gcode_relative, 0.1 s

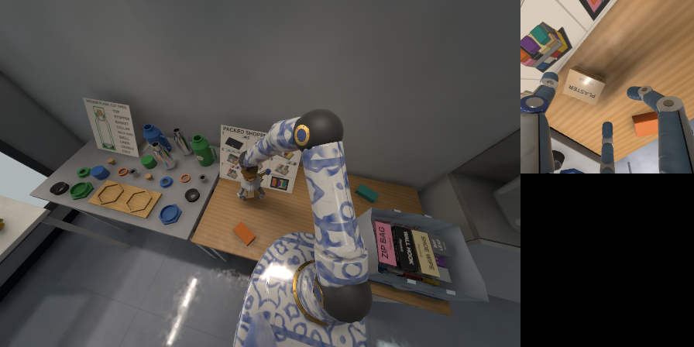R 383 310 97, 0 -1 -100, -96 -27 1, 96, tips 0 -84 146, 35 21 147, -37 22 146. Base. Camera 9 170 847, 55 14 -83, 26 -97 0

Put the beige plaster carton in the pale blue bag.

G91 G1 X0.3 Y4.4 Z-6.2 A0.0 B0.0 C1.1 S95.6
